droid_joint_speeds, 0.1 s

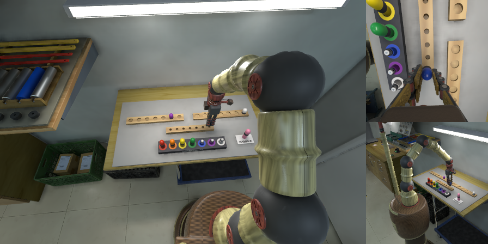R joints -6 11 32 96 -1 40 -90, 561 56 104, 1 -1 -100, 99 12 1, 25. Torso joints 288. Camera 48 195 861, 55 2 -83, 3 -100 0

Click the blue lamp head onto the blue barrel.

[-0.23, -0.46, 0.11, 0.51, 0.00, -0.16, 0.23, 1.00, 0.000]
